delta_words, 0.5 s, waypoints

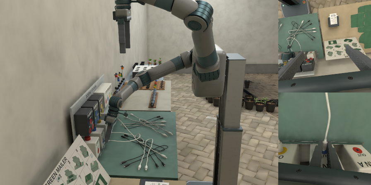R -235 826 1542, -26 95 -17, -12 -21 -97, 13. L -66 174 1174, 0 100 0, -10 0 -99, 128. Base. Camera 887, -1 31 95, 100 3 0

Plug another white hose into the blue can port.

R left 25 away 4 tipleft 2 close 13 L right 0 B499500500
